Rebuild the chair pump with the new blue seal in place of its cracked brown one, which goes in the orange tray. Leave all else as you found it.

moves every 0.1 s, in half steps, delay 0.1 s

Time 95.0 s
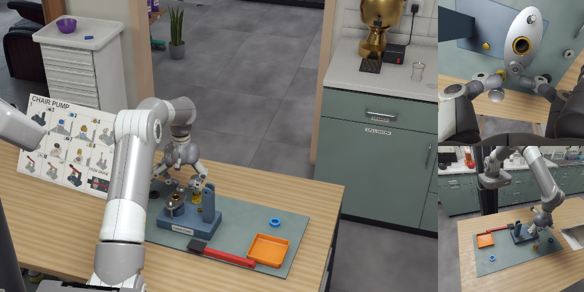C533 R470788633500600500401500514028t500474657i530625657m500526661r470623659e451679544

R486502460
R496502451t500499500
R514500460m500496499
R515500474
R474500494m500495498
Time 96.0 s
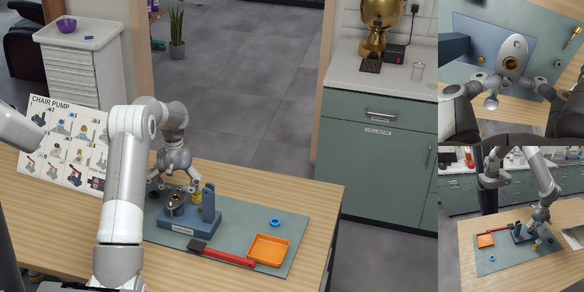C533 R464787627501600500401501515029t500471659i530625657m500524660r470623659e447674540

R485502537
R484502524t500503499
R520502508t500505499
R558502490t500505498
R544498476t500502500
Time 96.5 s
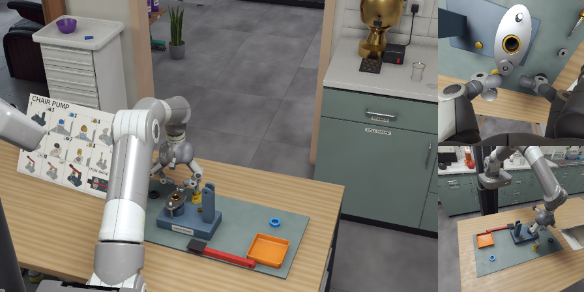C533 R469788634501600500401501514027t500474658i530625657m500525660r470623659e451680545

R503498471t500499500e491476484
R484500459t500499500e485472479
R494498455m500496498
R514500460m500495498
R514500475
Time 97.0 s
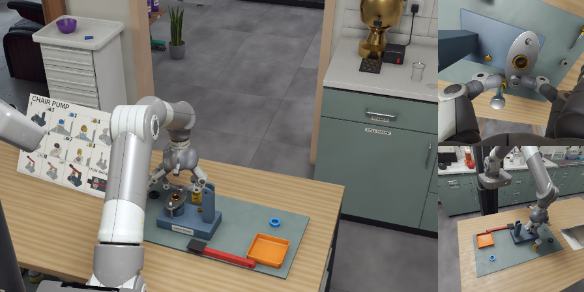C533 R469788625500600500401500514030t500474657i530625657m500527661r470623659e450673539

R474500494m500495498
R438500510
R457500522m500501500
R500500528m500501501
R515500543
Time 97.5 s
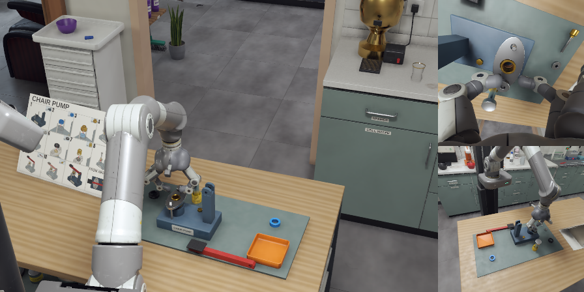C533 R462788625501600499401501515027t500473658i530625657m500523659r470623659e447673540

R505502553m500501501
R486502540
R482500525t500503500
R503500510t500505499
R526502500
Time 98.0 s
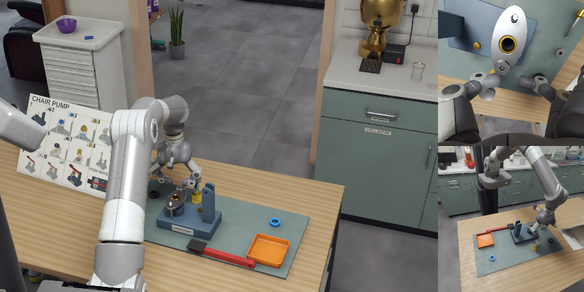C533 R463787635500600500401500514029t500472658i530625657m500524660r470623659e448680545

R526500495
R512500498t500500499
Rt500499500
hold
hold
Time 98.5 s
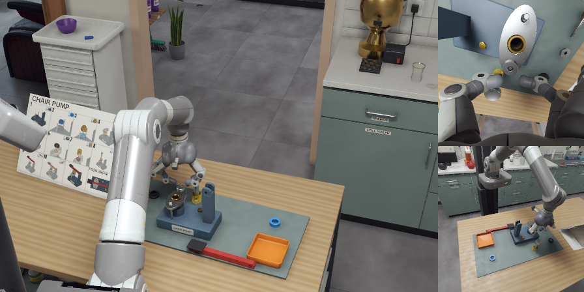C533 R466788635500600500401500514027t500474658i530625657m500524660r470623659e449680545

hold
hold
R500500500
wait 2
R519500497
R533500492
R518500481
